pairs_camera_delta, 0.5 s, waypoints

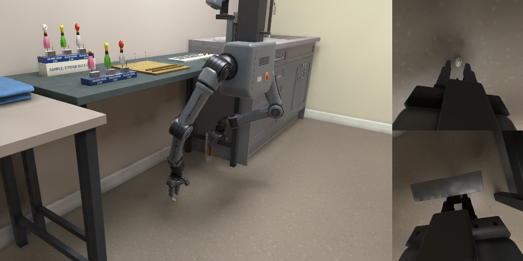R 117 100 2252, -33 74 59, 69 -23 68, 22. L -139 388 1926, -15 88 46, 74 -21 64, 32. Base. Camera 1099, 3 -94 -35

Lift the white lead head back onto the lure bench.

R: position x=+0 y=-3 z=+1 rotation rx=+0.4 ry=-0.1 rz=+0.4 grip=-22 | L: position x=-4 y=+36 z=+21 rotation rx=+0.4 ry=+0.0 rz=+0.2 | base forward=+0 left=+0 turn_left=+0.0
